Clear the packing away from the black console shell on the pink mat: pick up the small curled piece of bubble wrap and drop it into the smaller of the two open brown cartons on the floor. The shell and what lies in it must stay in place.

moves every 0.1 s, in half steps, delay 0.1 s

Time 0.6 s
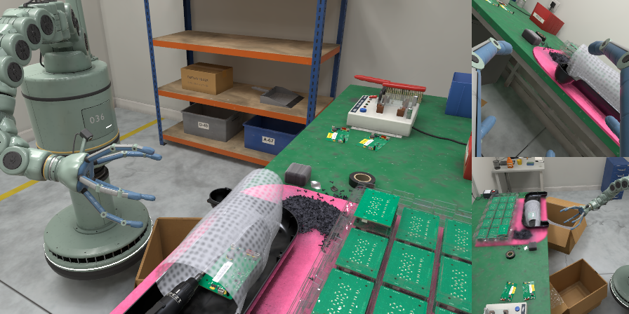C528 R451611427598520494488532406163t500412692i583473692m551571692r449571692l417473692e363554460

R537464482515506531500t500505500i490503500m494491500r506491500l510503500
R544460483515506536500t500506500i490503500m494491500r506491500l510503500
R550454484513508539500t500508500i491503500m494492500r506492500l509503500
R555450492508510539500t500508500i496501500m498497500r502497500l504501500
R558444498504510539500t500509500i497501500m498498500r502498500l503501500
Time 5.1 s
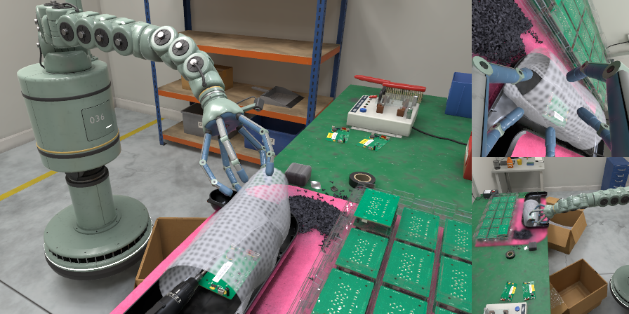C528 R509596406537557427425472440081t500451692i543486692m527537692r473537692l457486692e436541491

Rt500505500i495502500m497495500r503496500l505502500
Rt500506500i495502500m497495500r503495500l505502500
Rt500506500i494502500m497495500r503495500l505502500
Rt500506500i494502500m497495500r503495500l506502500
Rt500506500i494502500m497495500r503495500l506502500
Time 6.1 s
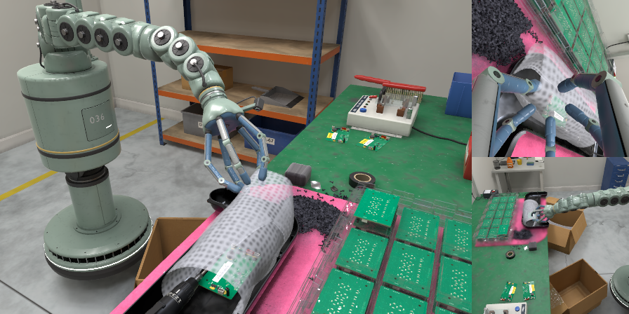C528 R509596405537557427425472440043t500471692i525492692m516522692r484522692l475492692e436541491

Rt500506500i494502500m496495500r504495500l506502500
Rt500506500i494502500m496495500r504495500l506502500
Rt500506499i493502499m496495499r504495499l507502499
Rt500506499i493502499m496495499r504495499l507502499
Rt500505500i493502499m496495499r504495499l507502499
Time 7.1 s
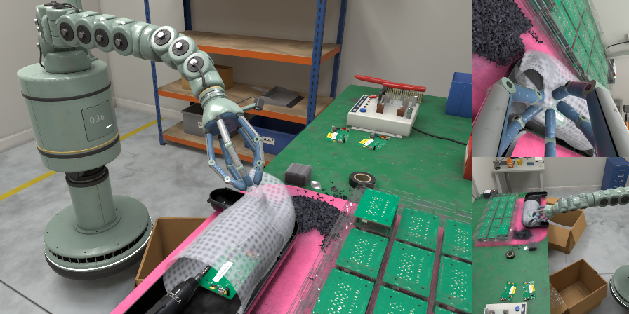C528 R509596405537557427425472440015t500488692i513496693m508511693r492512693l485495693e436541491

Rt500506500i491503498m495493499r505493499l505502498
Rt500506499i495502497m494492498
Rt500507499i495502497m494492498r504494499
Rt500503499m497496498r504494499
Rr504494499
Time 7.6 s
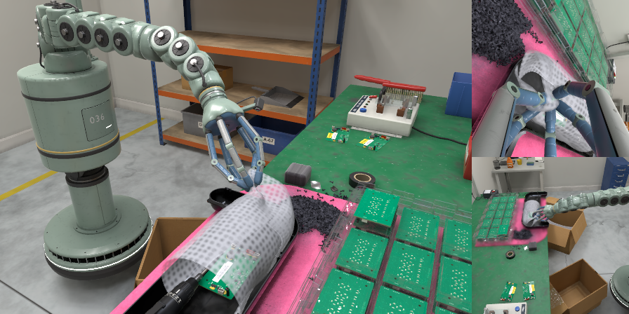C528 R509596405537557427425472440005t500492693i514495694m506509694r496506693l486495694e436541491

Ri494502498r505493499
Rt500511495i484505493m490487493r508489493l515505493
Rt500525488i465511482m479471482r519473481l534511482
Rt500537479i450516468m470458468r529461467l549516469
Rt500539477i447517465m468456464r530458464l552517466
hold
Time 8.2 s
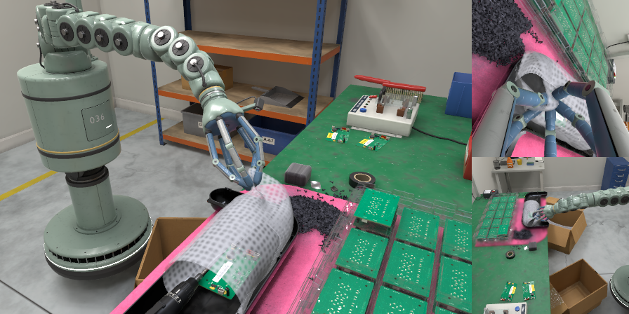C528 R509596405537557427425472440000t500493692i513496693m505507692r498503692l488496692e436541491

hold
hold
R499486502
R498468504502498501500
R494444506504498502500
R493430508505500503500
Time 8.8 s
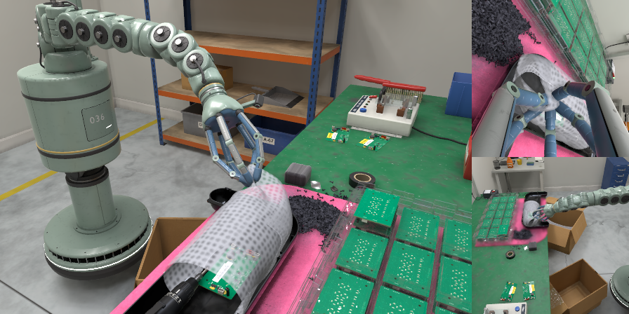C528 R508594406537557427425472440000t500494691i512496692m505506692r499502692l489497692e435538491

R489416512505500503500
R488408514505500503500
R486402517505500503500
R487402523507500504500
R484402525507500504500
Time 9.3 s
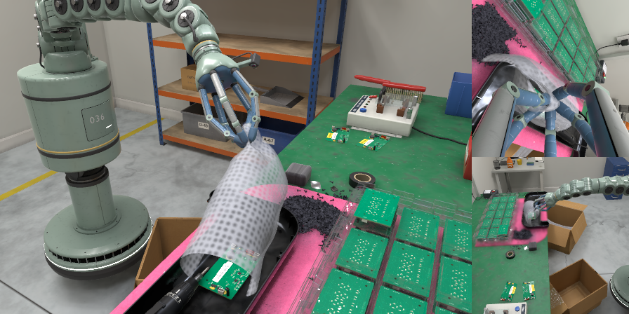C528 R506573408537560429426473438000t500494691i512496692m505506692r499502692l489497692e433518494

R484406530507498504500
R482406533505498503500
R478410536505500503500
R480416537505500503500
R480432537505500503500
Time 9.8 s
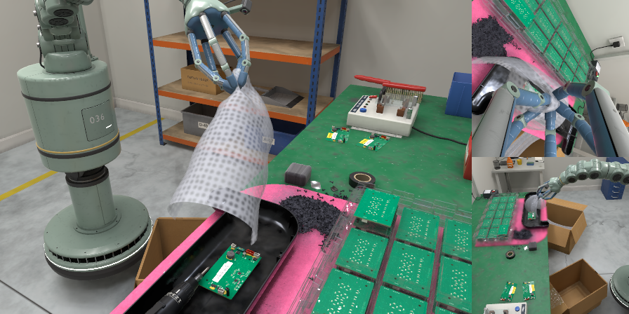C528 R501549416536564432427474436000t500494691i512496692m505506692r499502692l489497692e429498500

R482448529505500503500
R487466520
R495484509
hold
R500500500
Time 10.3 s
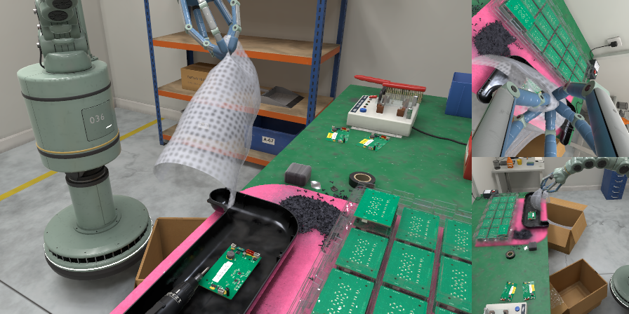C528 R496534424536567435428475435000t500494691i512496692m505506692r499502692l489497692e426488505

hold
hold
hold
hold
hold
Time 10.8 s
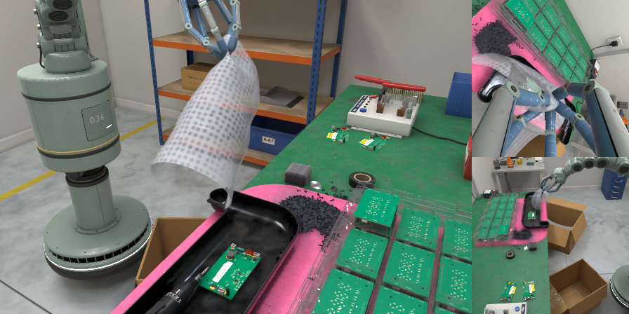C528 R496535424535567435428475435000t500494691i512496692m505506692r499502692l489497692e426488505

hold
hold
hold
hold
R494498515502498501500
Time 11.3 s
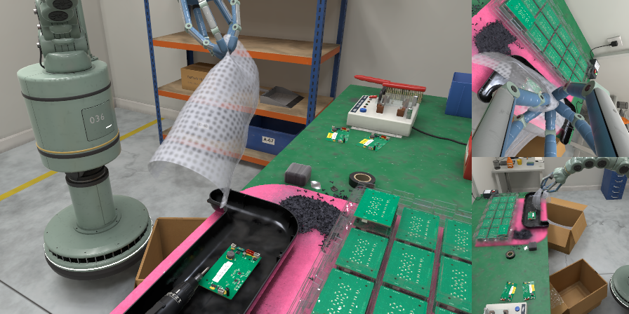C528 R496534424535567435428475435000t500494691i512496692m505506692r499502692l489497692e426488505

R489498533504496502500
R479496555507494504500
R473498570511494506500
R465496588511492509500
R464498599513490509500
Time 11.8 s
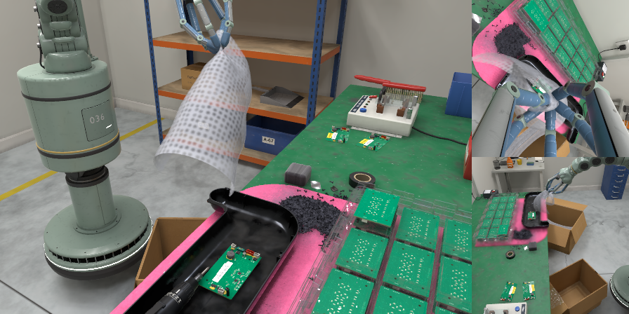C528 R492534436537571440431477431000t500494691i512496692m505506692r499502692l489497692e423479515

R465502604515490510500
R464508606515490510500
R463518603514490512500
R464524601514490512500
R467538596514490512500
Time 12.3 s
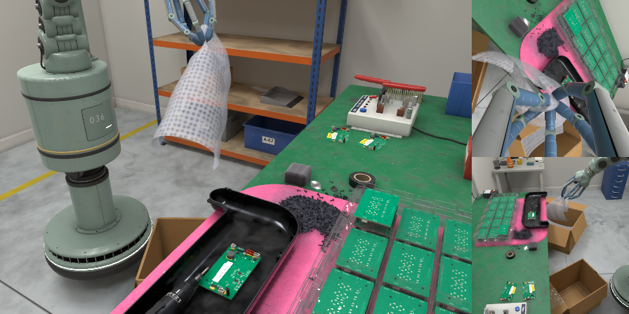C528 R482537464537579451440480423000t500494691i512496692m504506692r499502691l490497692e415466536

R470550591514490512500
R472568580516490513500
R477578570514490512500
R481588558513488514500
R482598549513488514500
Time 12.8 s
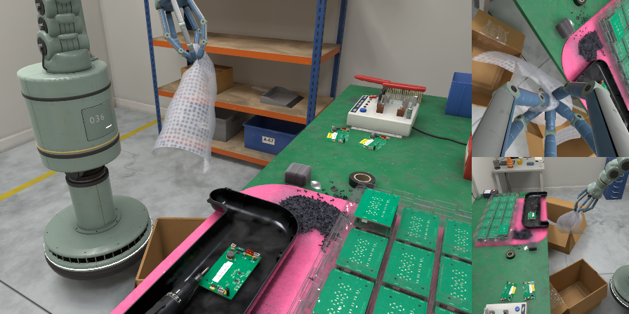C528 R474553486534587463449483415000t500494691i512496692m504506692r499502691l490497692e411465547

R488602539510490510500
R487604532509490509500
R491606525506490506500
R490610522504488502500
R492610518500488500500
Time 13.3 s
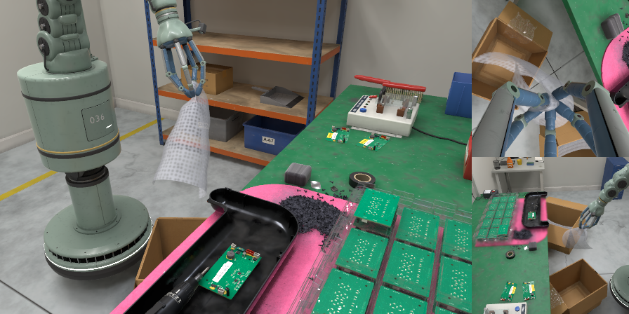C528 R471578494530591472458486410000t500494691i512496692m504506692r499501691l490497692e417474544

R494608515500488500500
R496610511500490500500
R495612509500490500500
R495610509499490497500
R496610507499488497500
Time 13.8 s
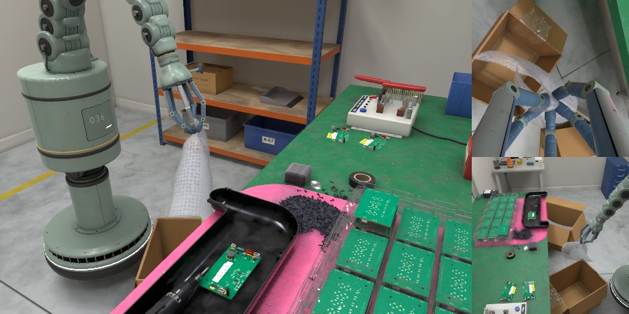C528 R470607498531592475467486407000t500494691i512496692m504506691r499501691l490497692e425489534

R498610504498488499500
R498612504500488500500
R497612505501488498500
R499610502499490497500
R499610502499494497500
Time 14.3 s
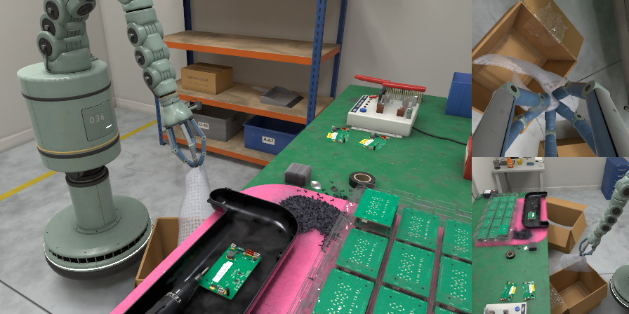C528 R469640500533592479477487404000t500494691i512496692m504506691r499501691l490497692e432513521

R500610500499496497500
R499610497
R500612500
R500612500
R498608499
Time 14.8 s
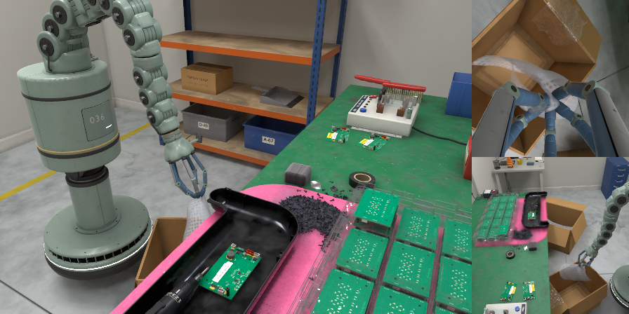C528 R469669501534592480479487403000t500494691i512496692m504506691r499501691l490497692e437542514

R498598499498498499500
R501588498
R504576497
R501568498
R501556498
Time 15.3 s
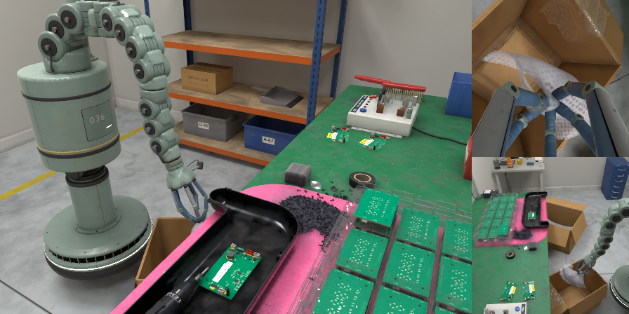C528 R468693501534592480480487403000t500494691i512496692m504506691r499501691l490497692e440566517

R504540497
R500524500
hold
hold
R503498499
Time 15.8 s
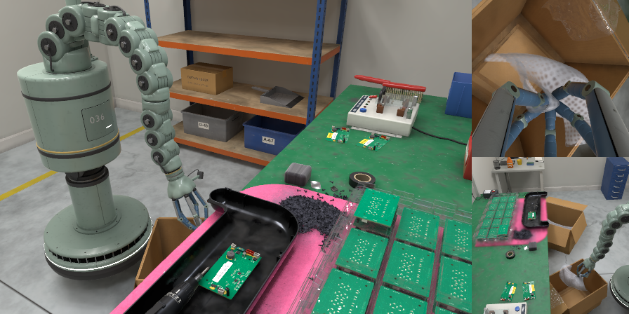C528 R468701501535592480480486403000t500494691i512496692m504505691r499501691l490497692e440576519

hold
hold
hold
R500500500500498500500
hold
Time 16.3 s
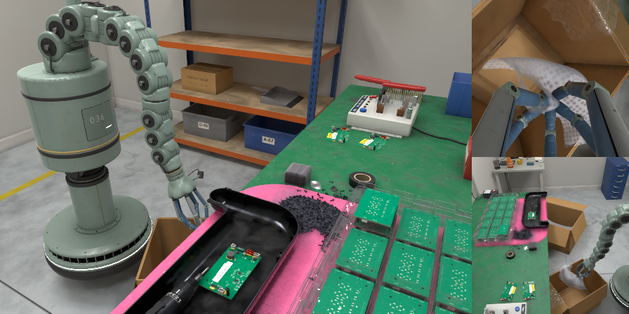C528 R469701501535592480480486403000t500494691i512496692m504505691r499501691l490497692e441576519

hold
hold
hold
hold
hold
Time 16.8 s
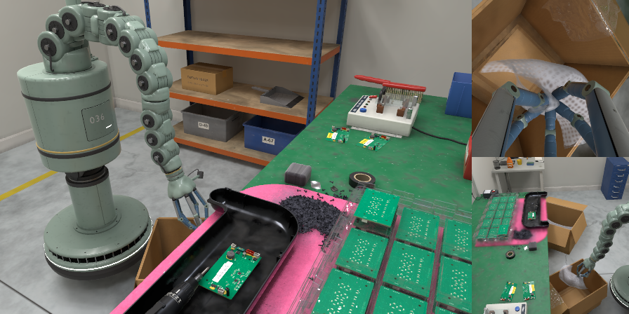C528 R469701501535592480481486403000t500494691i512496692m504505691r499501691l490497692e440576519

hold
hold
hold
hold
hold
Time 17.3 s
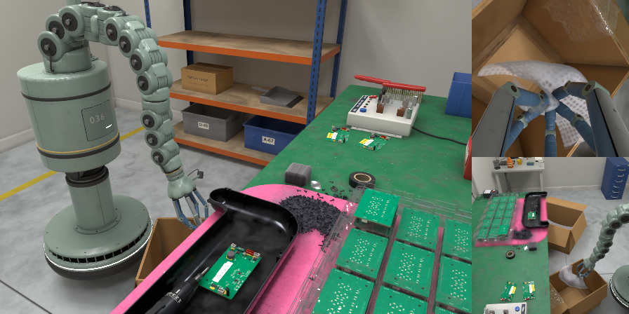C528 R469701501535592480481486403000t500494691i512496692m504505691r499501691l490497692e440576519

hold
hold
hold
hold
hold
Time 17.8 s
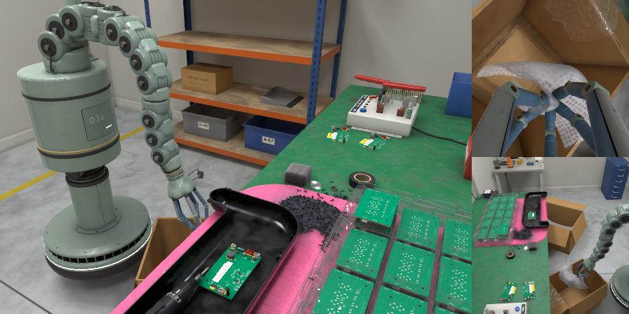C528 R469701501535592480481486403000t500494691i512496692m504505691r499501691l490497692e440576519

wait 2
Rt500528484i457514474m476466475r522469474l540513475
Rt500492498i495502494m499499495r498502495l502501495
Rt500459502i537488500m526536501r475534502l460487501
Rt500449502i550484499m529541502r468544502l448483500
Rt500453500i549484500m532544501r467546502l452484501
Rt500478498i521493498m515520498r483524498l480493498
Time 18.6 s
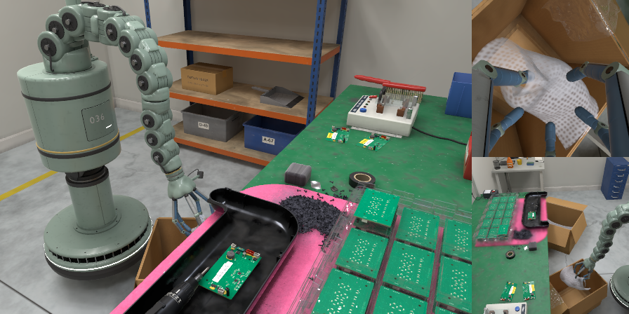C528 R469701501535592480481486403088t500447693i552483692m530541693r472538693l447483692e440576519

Ri504499500m506508499
Rt500499500
Rm500499500
hold
Rr500499500
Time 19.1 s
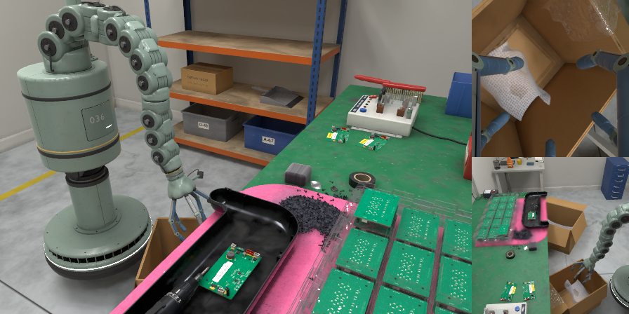C528 R469701501535592480481486403121t500433691i563480692m539554691r461554691l437479691e440576519

hold
hold
hold
R500490500
R500476500
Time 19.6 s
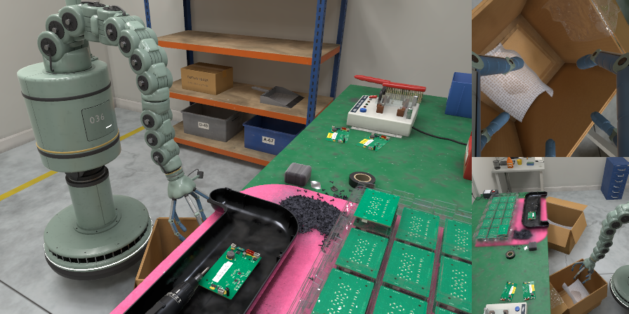C528 R469701501535592480481486403120t500433691i563480692m539553691r461554691l437479691e440576519

R500456500
R497438501500500500500
R498424499
R501416498
R499416502
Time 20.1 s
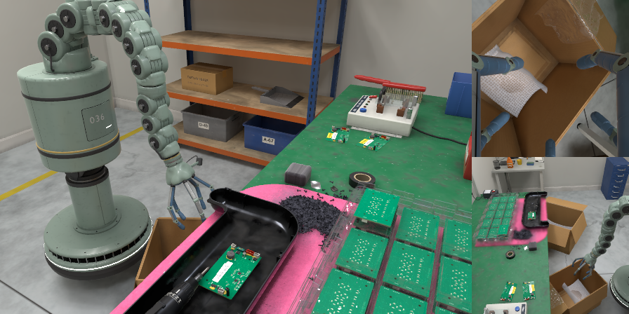C528 R469685500536591479481486403120t500433691i563480692m539553691r461554691l437479691e439563516

R500414500502500501500
R499416502
R499418497
R497434501
R501450498
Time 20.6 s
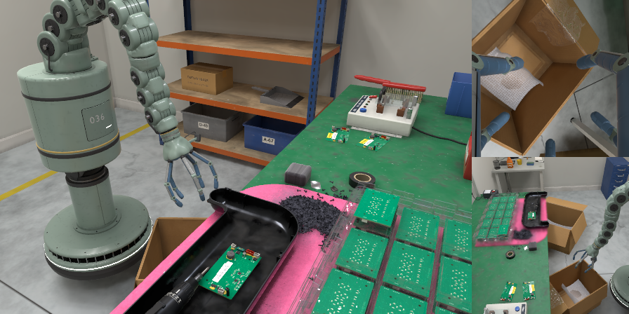C528 R469665501536591480480486403120t500433691i563480692m539553691r461554691l437479691e434541512

R498472499
R499488497500500500500
hold
R500500500
hold
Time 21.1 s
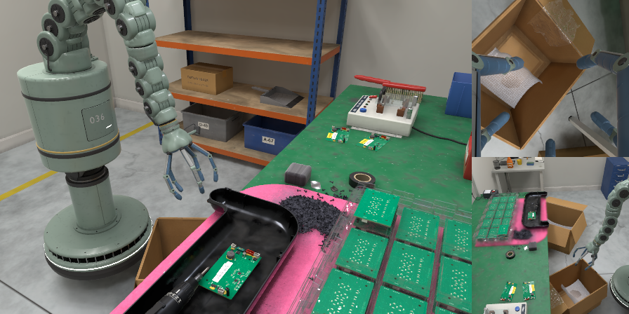C528 R469658500536591480480486403120t500433691i563480692m539553691r461554691l437479691e433534512

hold
hold
hold
hold
hold
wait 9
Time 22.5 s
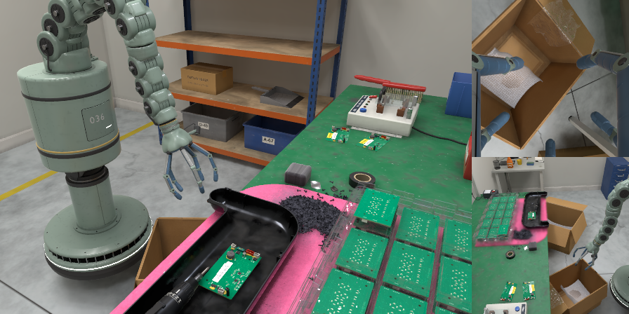C528 R469658500536591480480486403120t500433691i563480692m539553691r461554691l437479691e433534513

done
